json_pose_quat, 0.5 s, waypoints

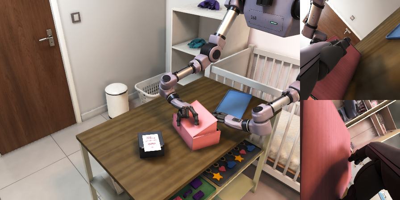R 490 12 899, 18 57 -80, -45 77 45, 96, tips 16 -9 123, 25 100 126, 5 104 125, -11 40 66, -27 38 59. L 305 68 835, 28 -44 -85, -30 81 -51, 28, tips 55 -104 74, 30 -143 97, 5 -150 106, -20 -145 98, -44 -121 87. Base. Camera 1074 853 1656, -35 -78 -52, -91 42 -3
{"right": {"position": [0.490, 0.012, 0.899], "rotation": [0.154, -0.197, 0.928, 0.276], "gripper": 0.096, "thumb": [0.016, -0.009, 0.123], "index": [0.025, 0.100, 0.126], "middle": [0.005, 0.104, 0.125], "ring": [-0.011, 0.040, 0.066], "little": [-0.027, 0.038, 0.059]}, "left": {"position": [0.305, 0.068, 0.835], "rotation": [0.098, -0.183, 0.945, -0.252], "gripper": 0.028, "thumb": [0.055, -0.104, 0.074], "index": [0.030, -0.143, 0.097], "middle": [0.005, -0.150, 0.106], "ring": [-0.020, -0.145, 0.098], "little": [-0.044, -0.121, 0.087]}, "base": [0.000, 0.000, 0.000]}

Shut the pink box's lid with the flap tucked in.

{"right": {"position": [0.484, 0.013, 0.888], "rotation": [0.143, -0.240, 0.937, 0.209], "gripper": 0.080, "thumb": [0.018, -0.006, 0.123], "index": [0.024, 0.090, 0.128]}, "left": {"position": [0.273, 0.070, 0.836], "rotation": [0.074, -0.193, 0.947, -0.244], "middle": [0.005, -0.153, 0.102], "ring": [-0.020, -0.144, 0.098], "little": [-0.044, -0.121, 0.086]}}
